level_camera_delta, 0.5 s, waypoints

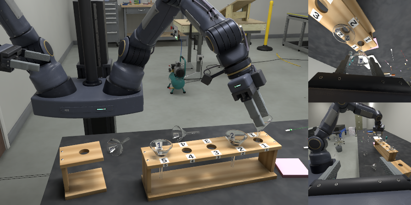R -342 219 822, 97 23 9, 10 -2 -99, 110. L 269 316 639, 45 86 -26, 50 0 87, 53. Camera 485, 0 40 92, 100 1 0

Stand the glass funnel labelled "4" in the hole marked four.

R500500500500500500500 L462423491500500500494
